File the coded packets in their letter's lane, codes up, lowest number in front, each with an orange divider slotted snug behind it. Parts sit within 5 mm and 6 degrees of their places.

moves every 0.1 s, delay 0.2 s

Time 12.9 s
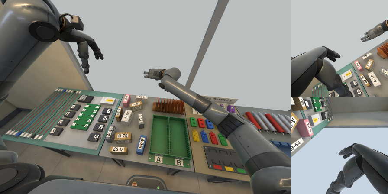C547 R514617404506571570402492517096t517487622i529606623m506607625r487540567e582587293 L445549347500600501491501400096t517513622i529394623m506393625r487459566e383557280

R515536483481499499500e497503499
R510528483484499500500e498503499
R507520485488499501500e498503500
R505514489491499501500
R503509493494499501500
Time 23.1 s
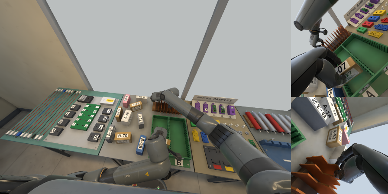C547 R520657391506586550401499514012t517533623i525561625m506562625r487540567e578597287 L523647300501600500478500403025t518474623i525432624m506433624r486457556e435625249

L499508498
hold
hold
L500499500
hold
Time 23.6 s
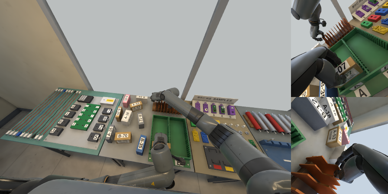C547 R521657391506586550401499514012t517533623i525561625m506562625r487540567e578597287 L524652298501600500485500401025t517474623i525432624m506433624r486457556e436625246

hold
R500499500
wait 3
R501501500t500504501i499494500m500494500 L499509498500501501500e496499502
L498518496499501501500e494499501
R501501499t500505500i499493500m500494500 L498522496e494500499
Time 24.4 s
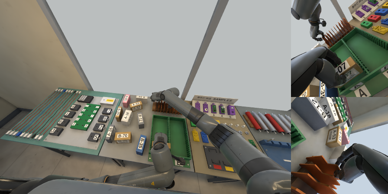C547 R521657391506586550401499514012t517533623i525561625m506561625r487540567e578597287 L524653298501600500484500401025t518474623i525432624m506433624r486457556e435625246

R501500499t500507499i499494499m500494499 L499522497500501500500
R502500499t501505498i500497499m500498499 L500522498
R502501500t502519493i499491496m500492496r500500498 L500520499
R501500500t504531485i499485493m500487492r500500497 L499511499
Rt506536481i498481491m500483490 L499503500
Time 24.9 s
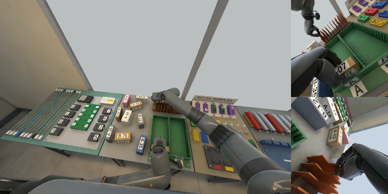C547 R522657390506586550401499514000t517538624i524554625m506554625r487540567e579597287 L523665297500600499483499401025t518474623i525432624m506433624r486457556e433625245

Rt506535481r500500497
Rr500500497
Ri498481490
Rr500500497
L500501500t500491498i500504499m500504499
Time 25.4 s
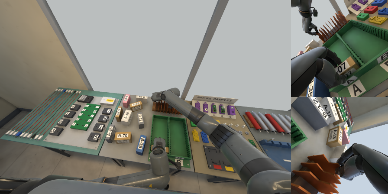C547 R522657390506586550401499514000t516541623i524554625m506554624r487540562e579597287 L523666297500600499483499401025t518474623i525432624m506433624r486457556e432625245

Lt500497500i500501500m500501500
Rr500501497 L500502500t500501500i500499500m500499500
Lt500501500i500499500m500499500
L500502500t500502500i500498500m500498500
Lt500502500i500498500m500497500
Rr500501499 L500496500t500506500i501494500m500494500r500501502
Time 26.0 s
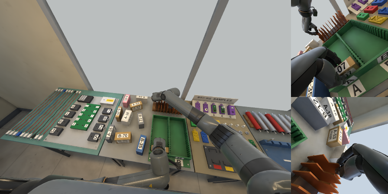C547 R522657390506586550401499514000t516541623i524554624m506554624r487541557e579597287 L523667297500600499483499401029t517476624i526430624m506431624r486457556e432625245

L500482500t500511500i501488500m500489500r500502505
L499468502500501500500t500512500m500489500r500503506
L494460511500506500500r500502507e495498512
L487461523500513500500m500496500r500501505e485494522
L480474534500520500500r500500504
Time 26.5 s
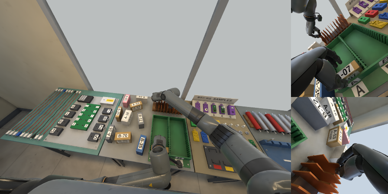C547 R522657391506586550401499514000t516541623i524554624m506554624r486542556e579597287 L521653300500600499476499403054t517489624i527418624m506418624r487460563e432624247

L476487541500524500500
L476494542500526499500
L477497540500526499500r500500501
L478500537501526499500
L478502537501526499500
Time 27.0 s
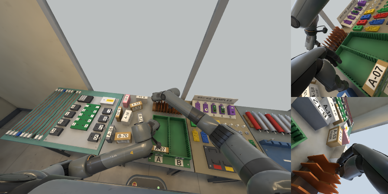C547 R522657390506586550401499514000t516541623i524554624m506554624r486542556e579597287 L509648321500600500435500424056t517490624i527418624m506417624r487460566e415616262

L478504537500526499500
L478505538500525499500
L476509540500525499500
L476513540500525499500
L479518535500521499500
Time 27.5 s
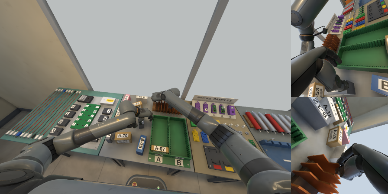C547 R522657390506586550401499514000t516541623i524554624m506554624r486542556e579597287 L498650340501600501408501460056t517490624i527418624m506417624r487460567e402598279

L484521527500517499500
L492514514500510500500
L497505503
hold
hold
